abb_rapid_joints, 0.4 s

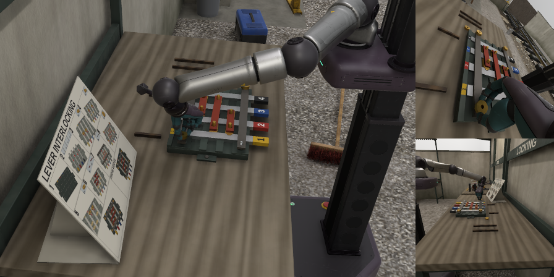R joints -53 96 -72 48 -128 -95 -51, 562 209 62, 1 0 -100, -49 -87 -1, 20, tips 14 30 124, 24 65 125, 6 64 125, -9 40 59, -21 40 54. Torso joints 844. Base. Camera 512 1410 951, -2 -80 -60, -100 -2 5
MoveAbsJ [-53.2,95.6,-71.6,48.0,-127.7,-94.6,-51.3], vmax, fine, tool0;
g_MoveTo 19.8;
Set_thumb [13.8,29.7,123.9];
Set_index [24.2,65.4,125.0];
Set_middle [5.6,63.6,125.1];
Set_ring [-9.5,39.9,59.5];
Set_little [-21.1,39.6,54.4];
Set_torso [843.9];
Set_base [0.0,0.0,0.0];

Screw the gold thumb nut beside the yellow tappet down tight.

MoveAbsJ [-36.4,94.1,-62.7,35.7,-110.1,-107.8,0.3], vmax, fine, tool0;
g_MoveTo 5.4;
Set_thumb [17.9,51.8,116.9];
Set_index [22.6,54.8,122.1];
Set_middle [5.4,52.2,120.5];
Set_ring [-9.5,40.9,56.9];
Set_little [-21.2,41.0,51.8];
Set_base [-0.1,0.0,0.0];
